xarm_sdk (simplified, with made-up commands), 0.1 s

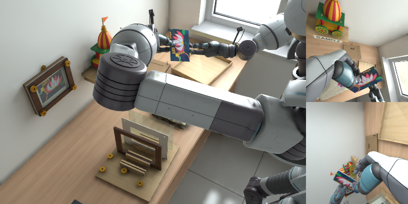R 577 -271 312, 57 75 33, 72 -27 -64, 26, tips 22 35 153, 34 81 155, 9 82 155. L 651 -175 353, -45 -79 -43, -77 9 63, 0, tips 21 -47 153, 30 -64 154, 6 -67 154. Base. Camera 115 820 1112, 38 -60 -71, -85 -53 -1
right.set_servo_cartesian([577.2, -270.5, 312.3, -62.8, -43.9, -57.1])
right.set_gripper_position(188)
right.move_thumb(21.5, 34.6, 153.0)
right.move_index(33.7, 80.8, 154.5)
right.move_middle(8.9, 81.7, 154.7)
left.set_servo_cartesian([651.2, -174.9, 352.9, 123.9, -40.3, -53.0])
left.set_gripper_position(0)
left.move_thumb(21.3, -47.4, 152.8)
left.move_index(30.1, -64.0, 154.4)
left.move_middle(6.4, -66.6, 153.6)
base.move(0.0, 0.0, 0.0)

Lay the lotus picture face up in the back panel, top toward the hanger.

right.set_servo_cartesian([591.3, -258.7, 323.9, -64.2, -44.4, -57.6])
right.set_gripper_position(189)
right.move_thumb(21.5, 34.8, 153.4)
right.move_index(33.7, 81.0, 154.6)
right.move_middle(8.8, 81.2, 155.1)
left.set_servo_cartesian([651.6, -175.0, 352.9, 123.9, -40.3, -53.0])
left.move_thumb(26.3, -71.4, 143.8)
left.move_index(29.2, -49.0, 147.9)
left.move_middle(5.9, -61.4, 151.2)
